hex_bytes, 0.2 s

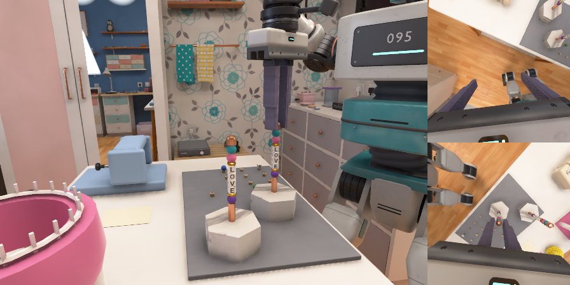R 121 96 512, 0 100 0, -73 0 -68, 24. L 402 12 319, 0 100 0, -63 0 78, 128. Base. Camera 1078, -1 25 97, 100 2 0

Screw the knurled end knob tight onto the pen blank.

8008007FD8058002B8CF6800800800800800800000800800800
